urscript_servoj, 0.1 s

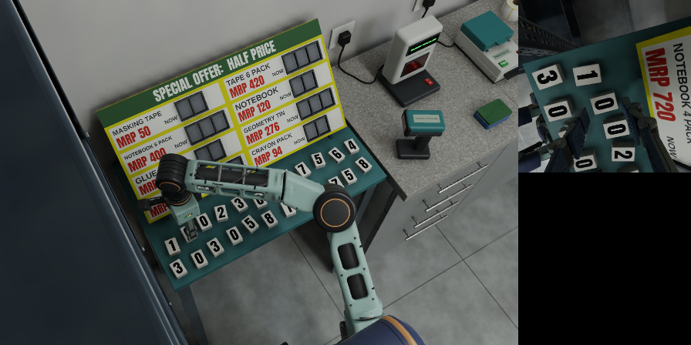R joints 6 51 80 74 -50 93 -36, 486 310 64, 0 0 -100, 98 19 0, 50. Torso joints 178. Base. Camera -84 331 1334, 45 -17 -87, -33 -94 2
servoj([0.1014, 0.8867, 1.3912, 1.2843, -0.8709, 1.6168, -0.6233])
rq_move(163)
set_torso([0.178])
set_base([0.000, 0.000, 0.0000])

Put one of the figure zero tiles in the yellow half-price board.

servoj([0.1044, 0.8882, 1.3906, 1.2894, -0.8711, 1.6111, -0.6236])
